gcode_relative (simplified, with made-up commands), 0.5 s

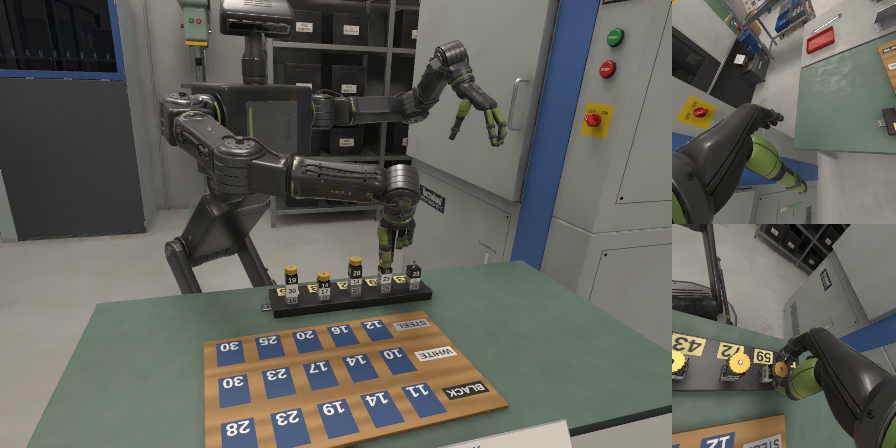R 503 -1 98, 0 0 -100, -60 80 1, 19, tips 15 30 124, 24 64 126, 6 63 125, -10 40 64, -21 39 58. L 501 330 336, 0 0 -100, -100 0 0, 96, tips 15 12 123, 21 -106 124, 4 -106 125, -13 -107 122, -28 -104 102. Base. Camera 994 -674 480, -65 68 -34, 71 70 3

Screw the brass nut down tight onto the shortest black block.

T1 G91 G1 X0.2 Y-0.6 Z-0.2 A-0.4 B-0.5 C-47.6 S3.3
T1 M100 (thumb) 0.4 -0.6 -0.4
T1 M100 (index) 0.2 0.1 -0.1
T1 M100 (middle) 0.2 -0.1 -0.4
T1 M100 (ring) 0.2 -0.2 -4.3
T1 M100 (little) 0.2 0.7 -2.4
T2 G91 G1 X-0.4 Y-0.5 Z0.3
